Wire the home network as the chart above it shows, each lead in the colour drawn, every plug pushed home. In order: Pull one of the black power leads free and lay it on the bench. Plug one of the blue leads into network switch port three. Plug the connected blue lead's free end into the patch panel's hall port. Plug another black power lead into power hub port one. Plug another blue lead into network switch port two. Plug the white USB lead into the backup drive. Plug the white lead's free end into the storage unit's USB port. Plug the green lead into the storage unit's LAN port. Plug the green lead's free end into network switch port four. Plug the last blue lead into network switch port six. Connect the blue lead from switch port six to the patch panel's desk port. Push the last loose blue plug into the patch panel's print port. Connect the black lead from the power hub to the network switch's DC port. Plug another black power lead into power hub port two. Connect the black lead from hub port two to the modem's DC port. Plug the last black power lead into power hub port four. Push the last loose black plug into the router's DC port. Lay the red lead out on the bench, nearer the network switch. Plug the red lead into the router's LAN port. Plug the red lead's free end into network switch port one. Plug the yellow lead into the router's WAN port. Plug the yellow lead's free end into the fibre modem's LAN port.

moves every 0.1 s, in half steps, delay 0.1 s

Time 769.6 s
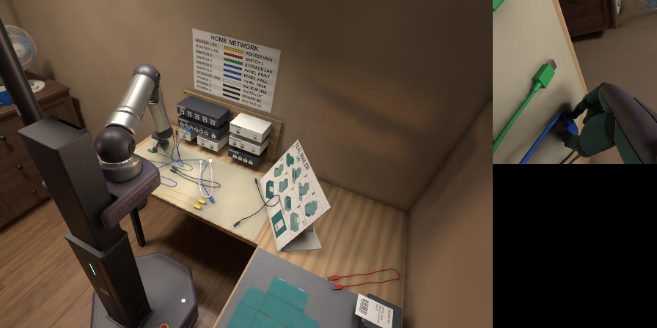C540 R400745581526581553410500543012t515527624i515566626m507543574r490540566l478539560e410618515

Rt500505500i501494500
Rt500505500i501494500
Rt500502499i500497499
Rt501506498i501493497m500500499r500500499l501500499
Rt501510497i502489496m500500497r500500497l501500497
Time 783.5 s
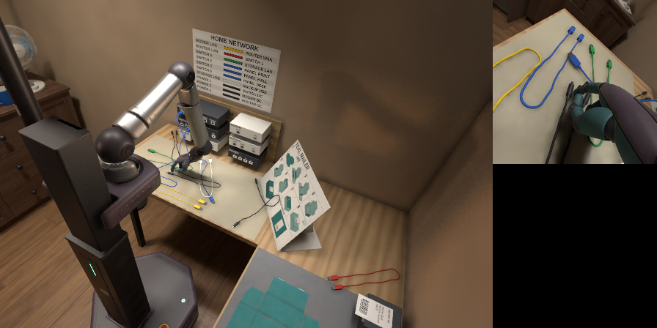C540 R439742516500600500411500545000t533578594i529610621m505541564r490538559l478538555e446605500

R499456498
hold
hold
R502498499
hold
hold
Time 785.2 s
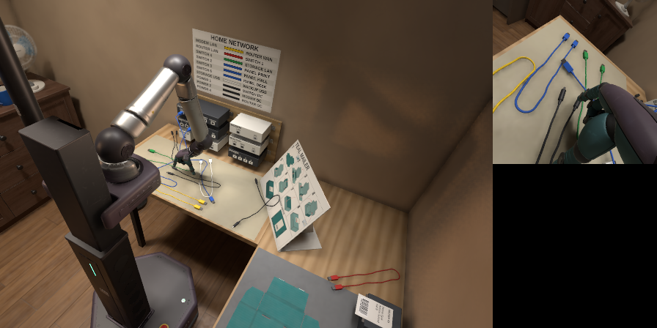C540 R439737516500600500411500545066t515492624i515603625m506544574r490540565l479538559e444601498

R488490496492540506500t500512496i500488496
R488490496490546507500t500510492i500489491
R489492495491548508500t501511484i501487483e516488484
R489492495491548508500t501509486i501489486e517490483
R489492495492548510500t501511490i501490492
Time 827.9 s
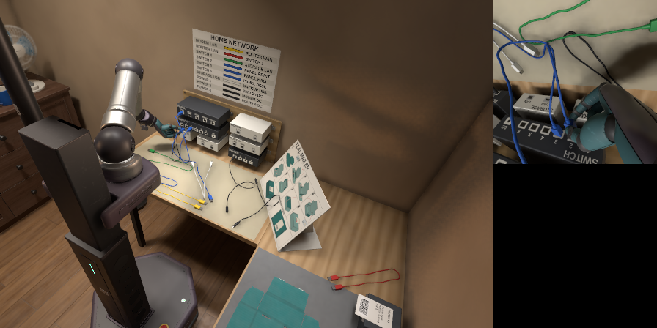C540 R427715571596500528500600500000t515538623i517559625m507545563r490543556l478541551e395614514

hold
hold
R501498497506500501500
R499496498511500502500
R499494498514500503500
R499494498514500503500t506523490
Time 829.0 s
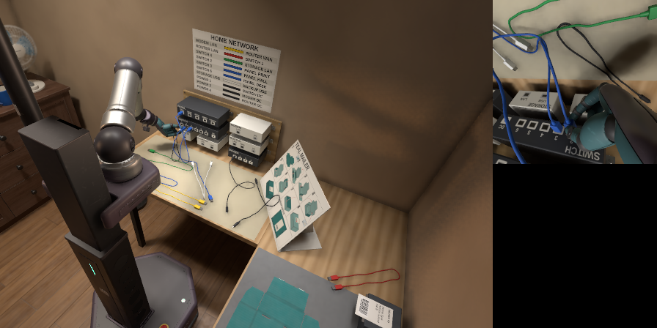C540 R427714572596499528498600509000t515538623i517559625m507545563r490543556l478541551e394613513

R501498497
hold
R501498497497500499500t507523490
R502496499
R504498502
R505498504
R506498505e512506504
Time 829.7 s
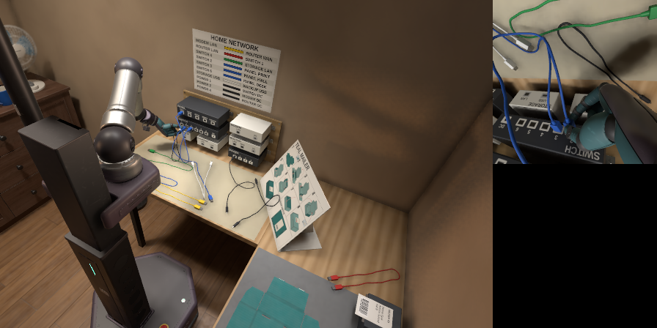C540 R427714572596499528499600507000t517538624i517559625m507545563r490543556l478541551e395613513

R505498504e511504502
R504498502
hold
Rt502523490
hold
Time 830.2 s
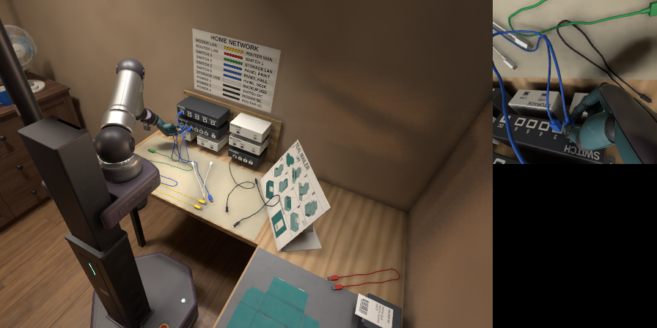C540 R427714573596499528499600507000t519538624i517558625m507545563r490543556l478541551e396614513

hold
R502498496
R500498493
R498496490
R495498486
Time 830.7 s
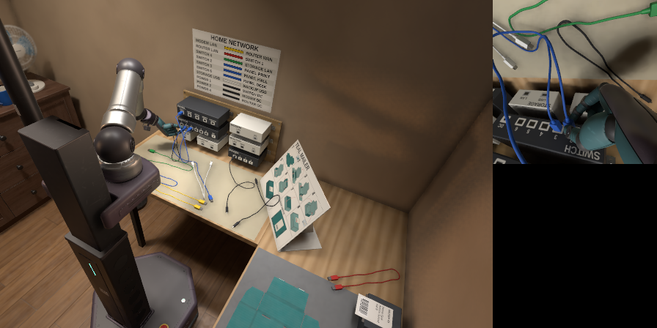C540 R427714572596499528499600507000t518538624i517558625m507545563r490543556l478541551e396613513

hold
hold
hold
hold
R501498497493500497500
R501498497487498495500
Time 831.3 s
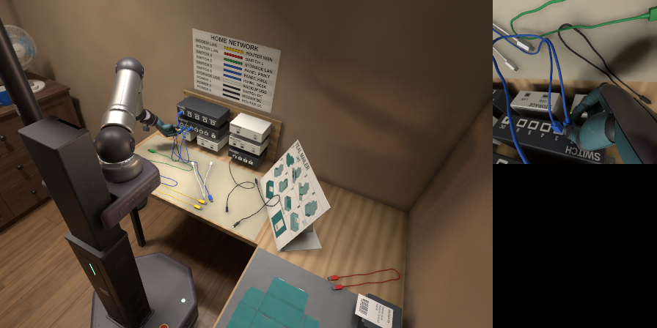C540 R427714571596499528499600507000t518538624i517558625m507545563r490543556l478541551e395613513

R502500499480498492500
R502500499479498490500t502523490i504475488
R500500500478498489500
R500498500479498490500
R499500498485498493500
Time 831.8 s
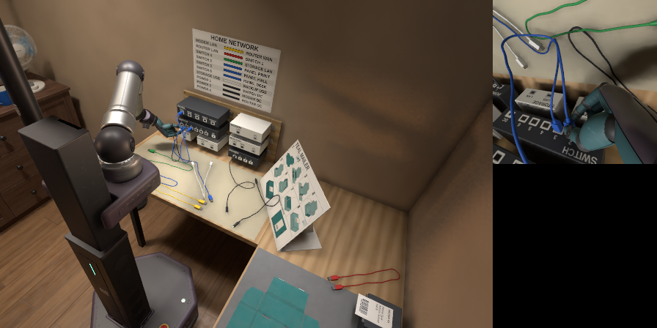C540 R427714571595497530506600492000t517537624i516558625m507545563r490543556l478541551e395617514

hold
hold
hold
R503496501495504496500t501523490
R504496502489506495500
R505498504489506495500
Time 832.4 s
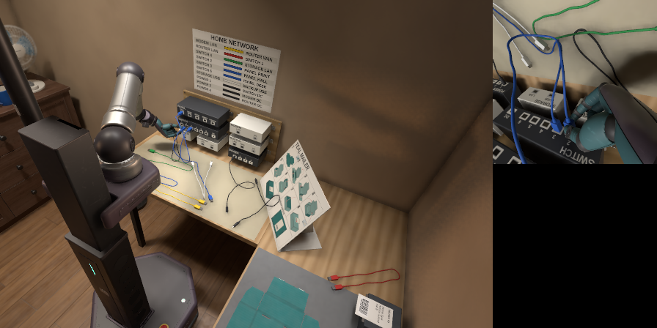C540 R427714572595496530508599487000t517538624i516558625m507545563r490543556l478541551e395619515

R505498504
R506498505
R506496505
hold
R503498501
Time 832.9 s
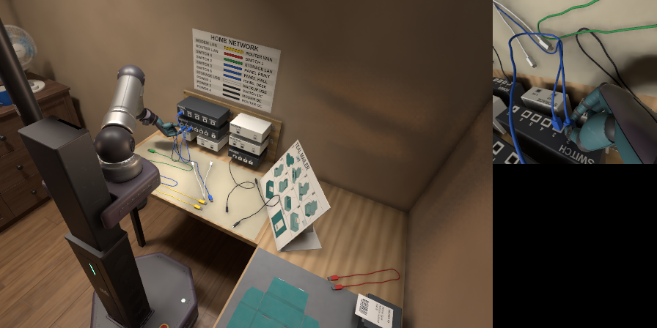C540 R427714573596496528509598483000t516538624i516558625m507545563r490543556l478541551e395621515

R503498501
hold
hold
R502498496
R499498491
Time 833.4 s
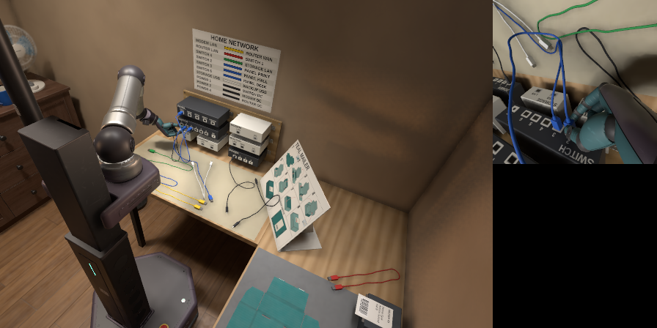C540 R427715573596496528509598483000t517538624i516558625m507545563r490543556l478541551e395621515

R496498488t501522491
R495498486
hold
hold
hold
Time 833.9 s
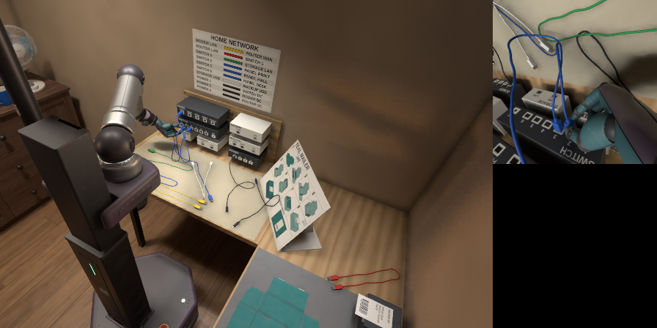C540 R427715571596496528509598483000t515537624i516558625m507545563r490543556l478541551e395620515

R501498497
hold
hold
R501498497510500500500
R501498497519500504500
R499500496528498505500
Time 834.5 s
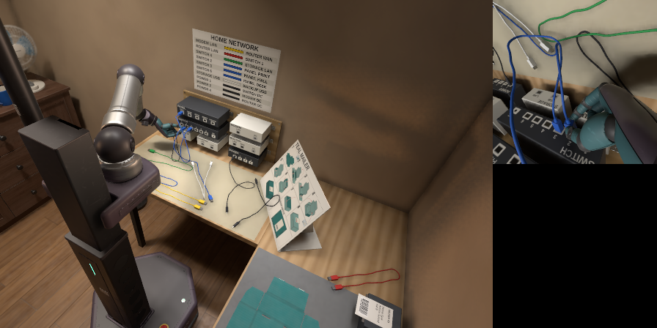C540 R427714571596495528509599485000t515537624i516558625m507545563r490543556l478541551e394619515

R499500496528498505500
R499500496519498504500
R502498496511500502500
hold
hold
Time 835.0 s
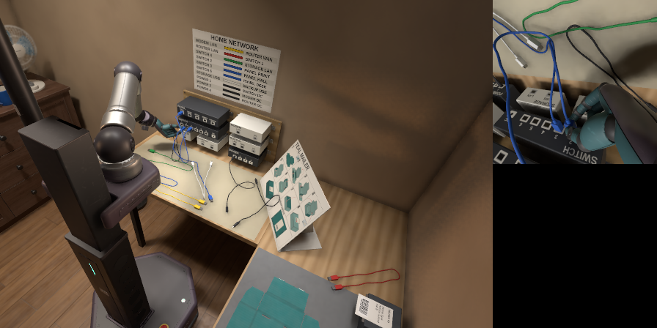C540 R427715571596494528507600500000t515537624i516558625m507545563r490543556l478541551e393617514

hold
R502498499501502502500
R503498501501502504500
R502496503
R503496505
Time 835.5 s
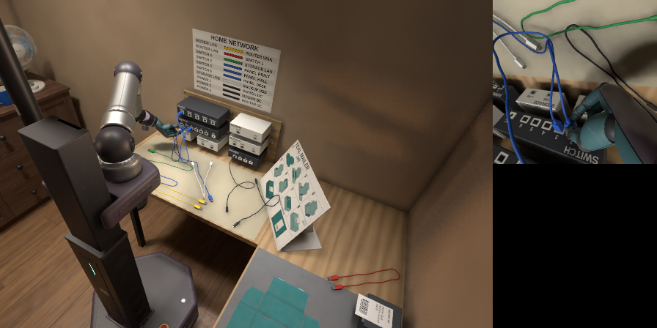C540 R427715571596495527505600500000t514537624i516558625m507545563r490543556l478541551e394616514

R505498507
R505498507
hold
R503498501t504523490
hold
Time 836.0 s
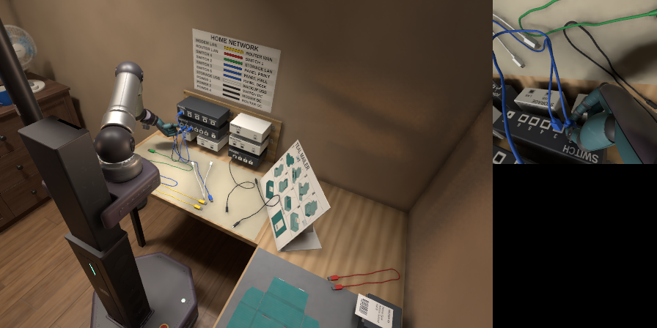C540 R427715573596495527505600500000t514537624i516558625m507545563r490543556l478541551e394617514

hold
R499498496
R499498491
R495498486
R494498485
hold
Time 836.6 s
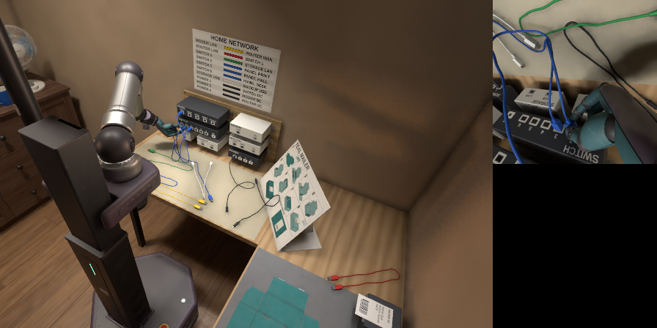C540 R427715571596495527505600500000t514537624i516558625m507545563r490543556l478541551e394616514

hold
R501498497500502500500
hold
hold
hold
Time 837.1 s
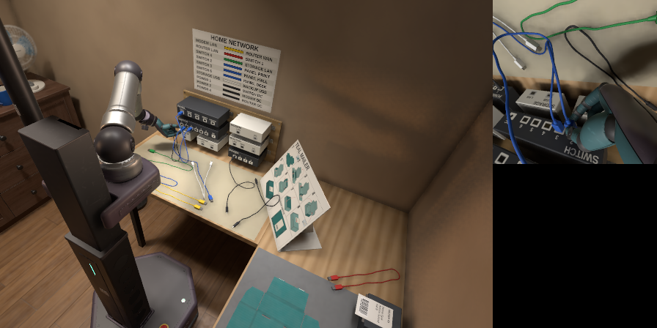C540 R427714571596495526505600500000t514537624i516558625m507545563r490543556l478541551e393616514

R502498496503500501500
R503498498506500501500
R503498501
R503498505
R505500507
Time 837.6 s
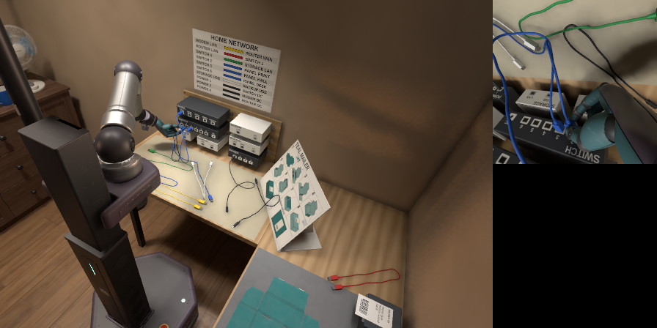C540 R427714571596495526504600502000t514537624i516558625m507545563r490543556l478541551e393616514

R505500507
hold
R503498501
hold
hold
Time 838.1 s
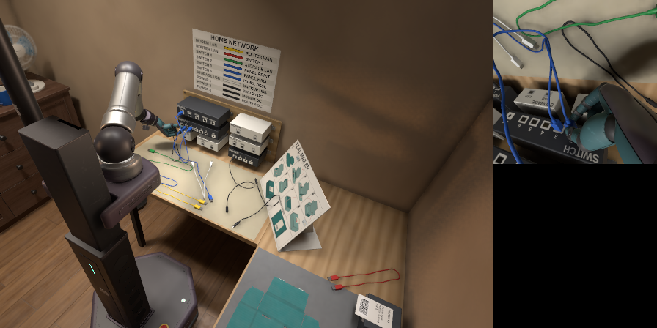C540 R427715572596495526504600502000t514537624i516558625m507545563r490543556l478541551e394617514

hold
R501498497502498499500t506527488i506472486
Rt507531485i507468483
R503498501i507468482
R505496504500500500500t506532484e511504502
R507496507497500502500
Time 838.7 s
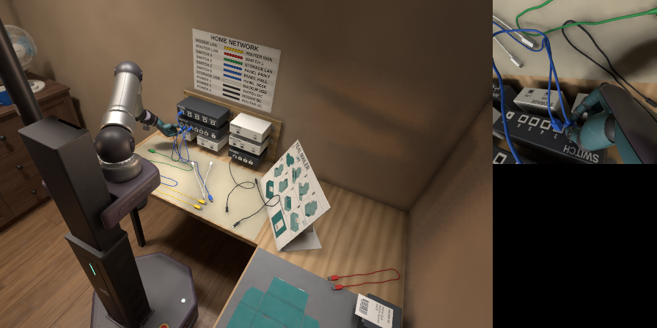C540 R428715573596495527505600503000t515537624i516558625m507545563r490543556l478541551e394617514

R508494509495500503500
R507494510494500502500
R507494510494500502500
R508494512495500503500
R511494512497500502500
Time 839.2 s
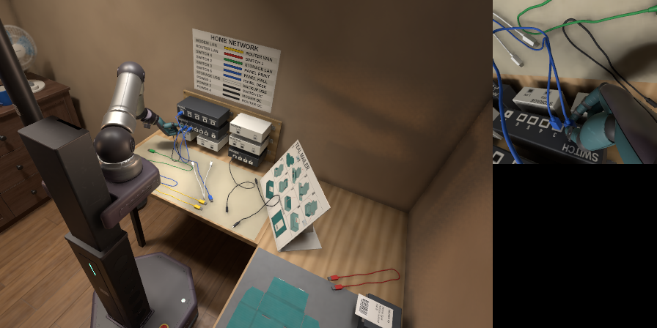C540 R428714574596497527503600499000t515537624i516558625m507545563r490543556l478541551e396617514

R512494514
R512494514
R511494512
hold
R508494509
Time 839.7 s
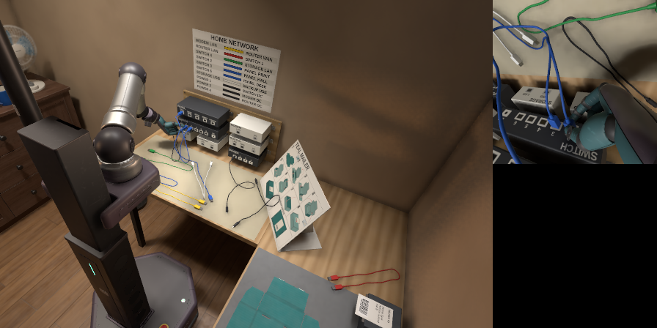C540 R429714575596499526502600497000t516538624i516558625m507545563r490543556l478541551e397618515

hold
hold
hold
R504496502t501517494i503482493
R501498497t499500500i500499500
Rt500498500i500502500
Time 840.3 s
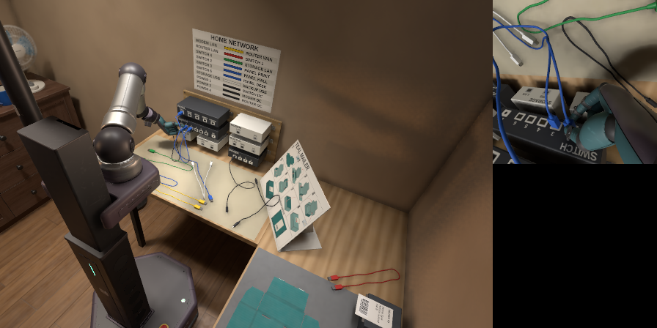C540 R429715575596499526502600497000t517537624i516559625m507545563r490543556l478541551e397618515

R502498496t500496500i499504500
R502498496500500500500t500492500i500507500m500500502r500499502l500499502
Rt499492500i499508500m500497504r500500504l500499504
Rt499495500i499503500m500500505r500499505l500499503
R495498496t499498500m500500506r500499503l501499505
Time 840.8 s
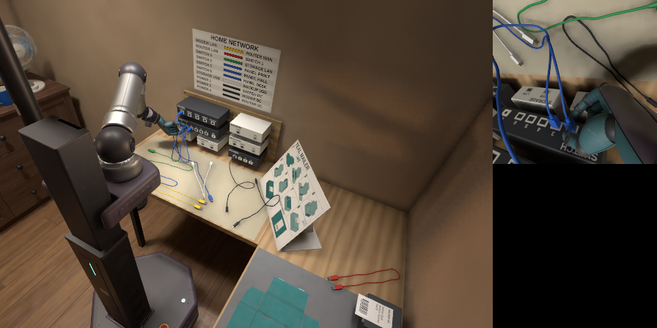C540 R429715575596499527502600497012t516528624i515567625m507543566r490542560l478540555e397618515

R473498489m500500503r500497504
R444496483498500501500m500500502l501499504
R415480472495502506500m499500502r500499503l500500502
R398462461489502512500m499501503r500500502l500500501
R400440455480506521500m500500502r500500502
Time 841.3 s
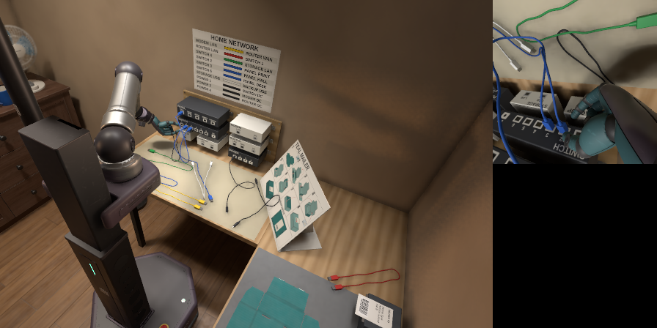C540 R417712572596502526500600495013t515527624i515566625m506544571r490540565l479539559e392615513

R413428448473506528500m500500502
R434418444472508537500m500500502e543418475
R454414437472510541500m500500502e563412468
R475412429476510543500e579408460
R492412425479510544500
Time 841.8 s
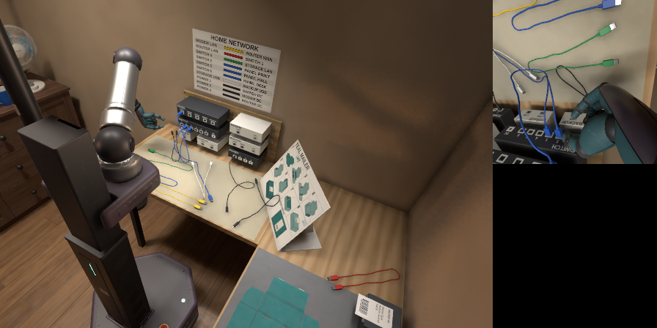C540 R403698560594529519475594478013t515527624i515566625m506543574r490540566l479539559e400598507

R505414423483510546500
R519416421484510547500
R533424421488510550500
R548432423493510549500
R568446426498510550500
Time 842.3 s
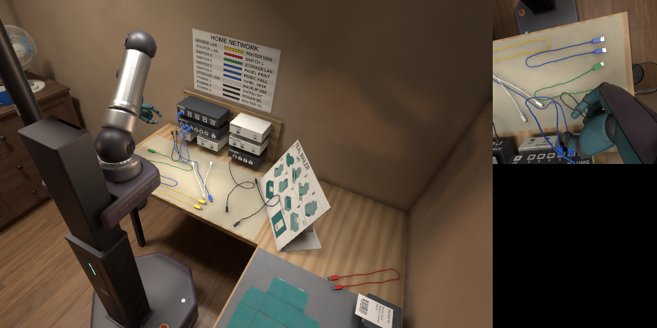C540 R406683545580559510445579471013t515527624i515566625m506543574r490540566l479539559e419579492

R585460434501510550500
R599478443505510550500
R607490450508510550500
R610498455513510547500
R611504457516510547500
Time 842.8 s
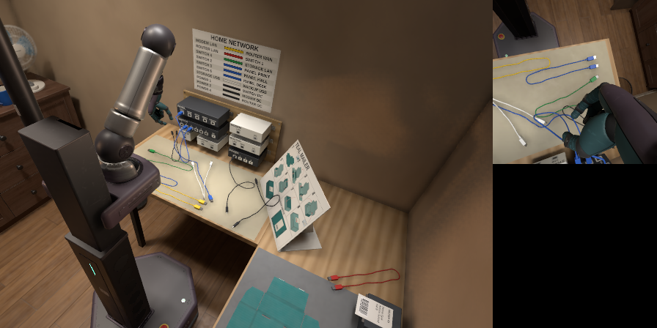C540 R424679534555583508420556478013t515527624i515566625m506543574r490540566l479539559e440571471

R611510460521510544500e607514399
R611518464524510545500e611530401
R608532469529510541500e612548405
R604544474532508539500
R594560481534508535500
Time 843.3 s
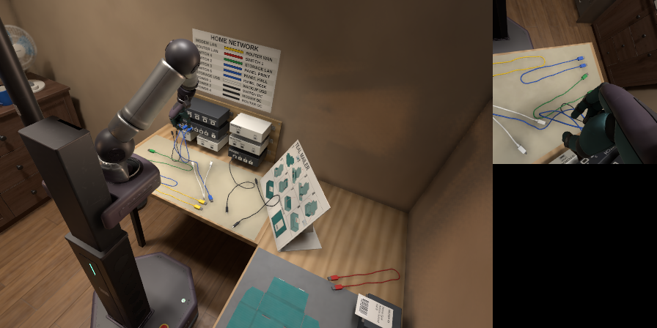C540 R445685527529594520405531491013t515527624i515566625m506543574r490540566l479539559e462577451

R585570490536508534500
R578580497538510530500
R572584501541510528500
R567588502545510522500
R564592504545508520500
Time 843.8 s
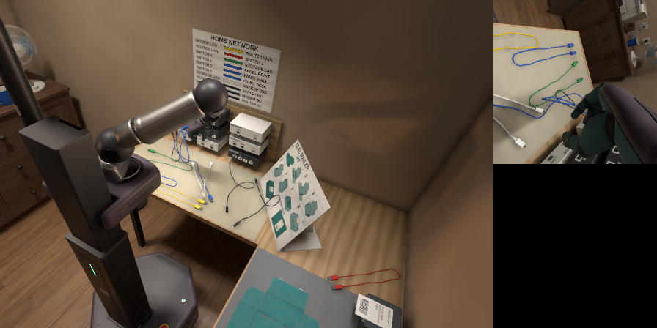C540 R460700528511589544401511503013t515527624i515566625m506543574r490540566l479539559e483601435

R559600508545508515500
R555608516542508512500
R541618528535506508500
R528620537525504505500
R513614540
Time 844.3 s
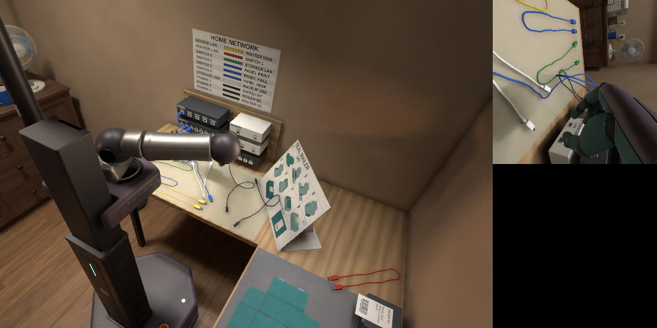C540 R471722533506575566400500509013t515527624i515566625m506543574r490540566l479539559e492636424

R505598538
R500566524
hold
R498508504
hold
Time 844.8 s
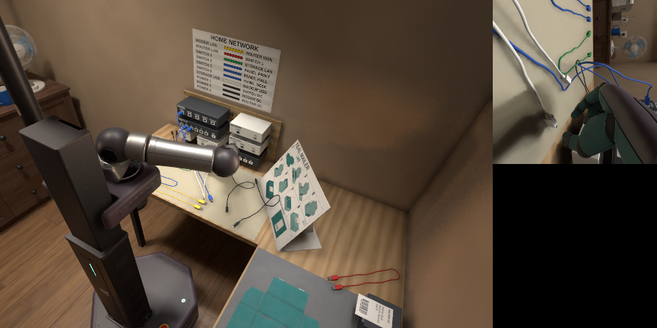C540 R472735538506573568400500509013t515527624i515566625m506543574r490540566l479539559e492648429

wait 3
R497498499
hold
hold
R496524498
R496546498
R495562496501500502500
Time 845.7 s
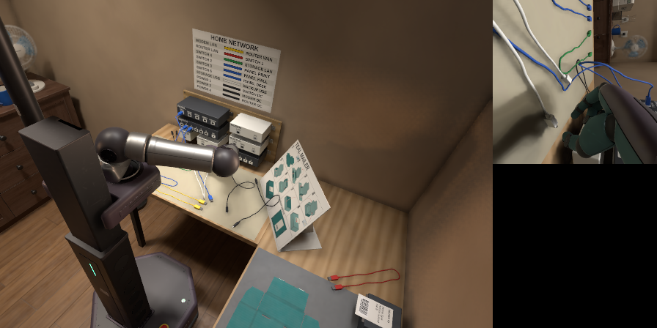C540 R471738538506573568400500509013t515527624i515566625m506543574r490540566l479539559e492650429

R496556498
R495536496
R494518499
hold
hold
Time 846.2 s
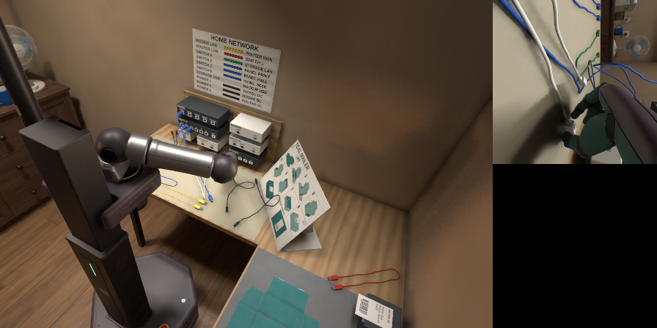C540 R470745538505573568400499509013t515527624i515566625m506543574r490540566l479539559e491656430

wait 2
Rt499504500i500496500
hold
Rt500504500i501496500
Rt500504500i500496500
Ri500496500
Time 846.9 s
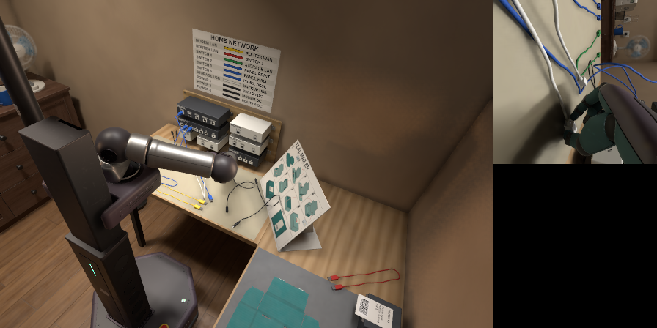C540 R470745538506573568400499509006t515531624i516562625m506543574r490540566l479539559e491656430

Rt500504500i500496500
Rt500504500i500496500
Rt500499500
Rt501503499i501496499r500501500
Rt501508497i501493497m500500497r500501498l500500498
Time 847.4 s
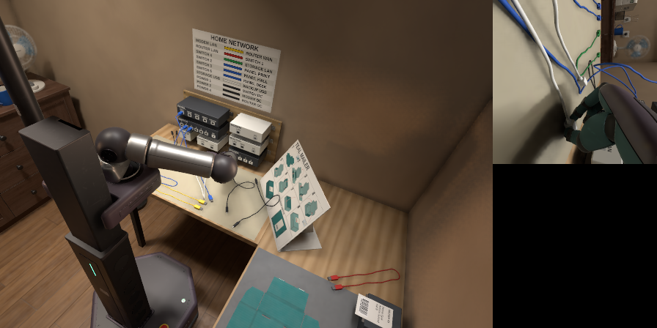C540 R470745538506573568400499509003t515533625i516558626m506543574r490540566l479539559e491656430

Rt501512496i502490496r500500497l501500497
Rm500500497r500500497
Rm500500497r500500497l501501497
Rt501510497m500500497r500500497
Rm500500497r500500497l500500498
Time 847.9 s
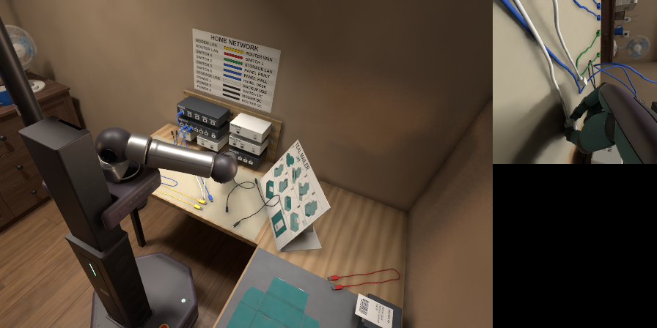C540 R470745538506573568400499509000t515535624i516557625m507544570r490540562l479540555e491656430

Rm500500497r500500497l500500498
hold
Rm500500497r500501498l500501498
R499494498t502513496i502487495m500500497
R499466498t503521492i504480491m500501498l500501499
R501434497t503525490i504476489r499501499l500501499
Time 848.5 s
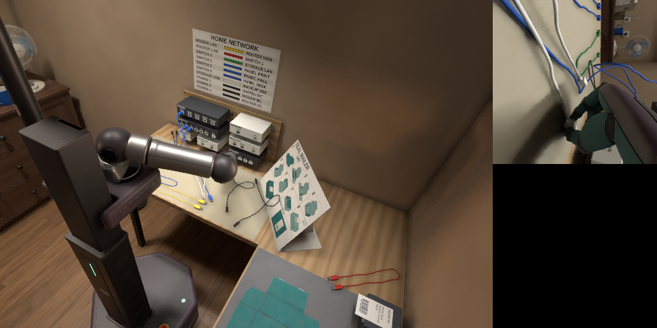C540 R470745538506573568400499509000t515536624i517557625m507544564r491541558l479541552e491655430

R499398491i501476488m500501499
R496376481t506523490i498476488
R491364470t510523490r500501499
R487362460i503476489
R485366454
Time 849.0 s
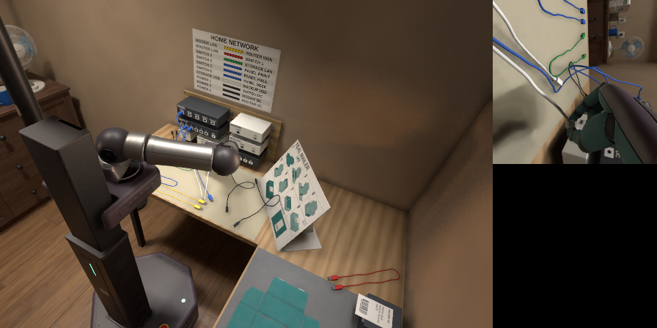C540 R470723535506573568400499510000t513536624i517557625m507545563r490542557l478542551e492637423

R483366451
R482366449
R482366449
R482366449e459400438
R480368450
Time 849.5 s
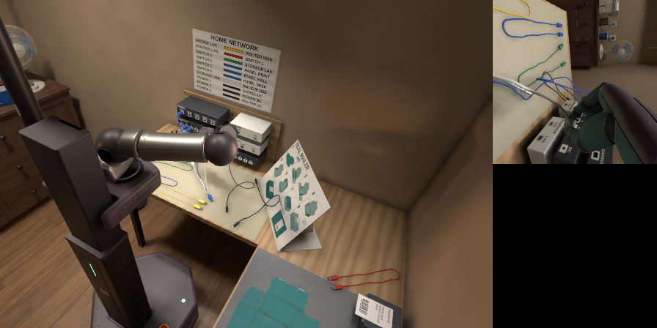C540 R467696525506573568400499509000t515537624i518557625m507545563r490542556l478542551e487617409

R481366452
R484366455
R486364459
R488362465
R488360469
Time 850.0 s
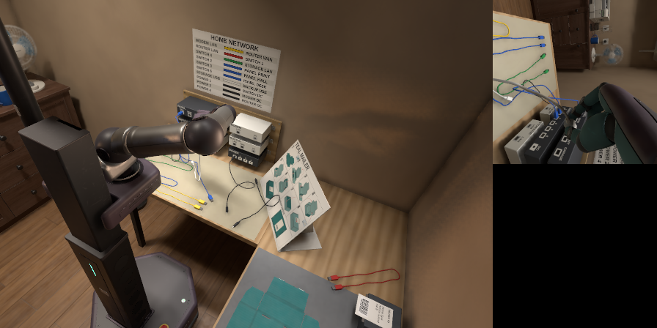C540 R464669516506573568400499509000t515537624i518557625m507545563r490542556l478542551e475599398

R491360472
R492360474
R493360476e441444475
R491360477500500500500t507524490i503475488r500501499
R490360478
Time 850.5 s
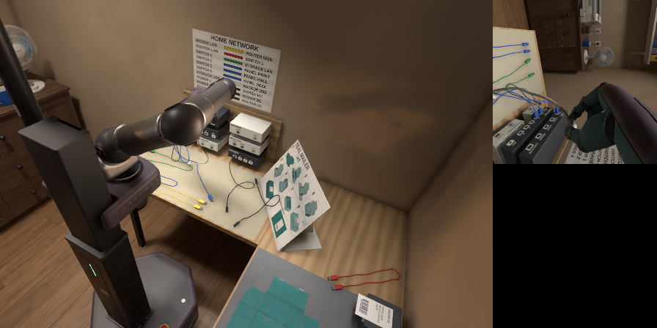C540 R463640510506573568400499509000t516537624i518557625m507545563r490542556l478542551e463587391

R484362484
R476374497t503524490i505477489
R458426531499500496500e474460525
R442490564499502488500e486458546
R431548587497506478500t500524490i505476489e483450563
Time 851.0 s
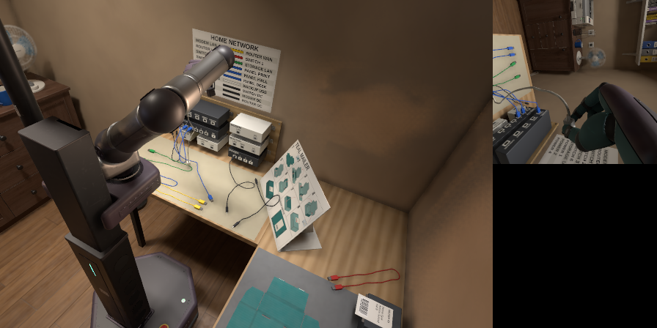C540 R458617510507573568400501510000t520537624i516557625m507545563r490543556l478542551e456579393

R429578591496508466500e473442573
R425594581495510457500e454432578
R421602569494510453500t499524490e434426584
R417612553493510451500e412420590
R416614537493512451500
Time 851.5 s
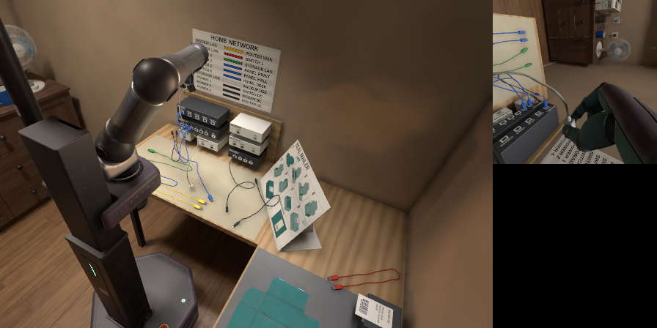C540 R444633527529572564404525515000t519537624i516557625m507545563r490543556l478542551e446565410

R424604521495510457500
R435590511494508463500
R445578504496506469500
R455566502496506473500t499523490i505475488
R462550502497504478500e429482559
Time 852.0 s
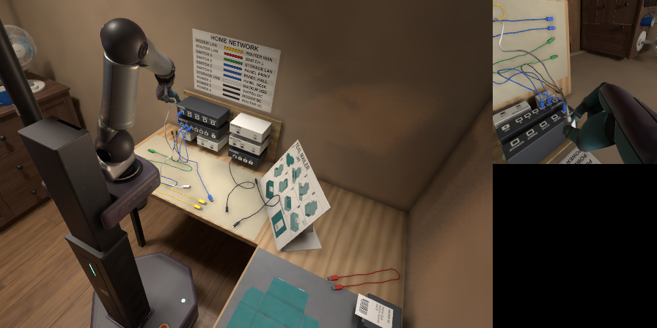C540 R431653531551563558416551519000t519537624i516557625m507545563r490543556l478542551e425554427

R471540501497504482500e450490547
R474534501497504485500e466496543
R476534500496504488500
R474532501496502488500
R474532501496502488500
